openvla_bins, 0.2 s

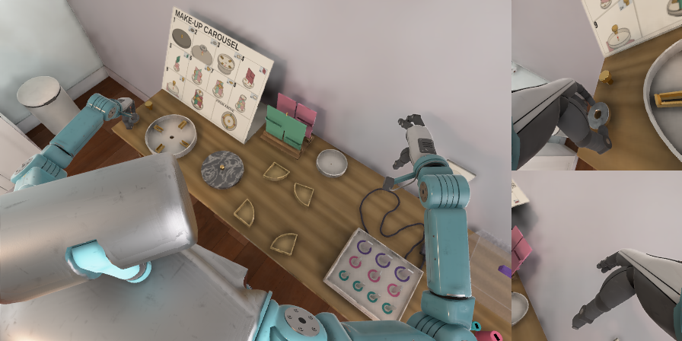R 374 -69 747, 7 -2 100, 15 -99 -3, 96, tips 15 -12 123, 21 106 124, 4 106 125. L -482 -201 1137, -1 47 88, 8 88 -47, 30, tips 15 -16 110, 16 -77 111, 6 -45 63. Base. Camera 923, 1 -47 -88

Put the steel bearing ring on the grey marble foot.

128 128 128 128 128 128 255 128 128 128 128 128 128 128 128 128 136 135 114 141 127 127 70 128 128 128 128 128 128 128 128 128 128 128 128
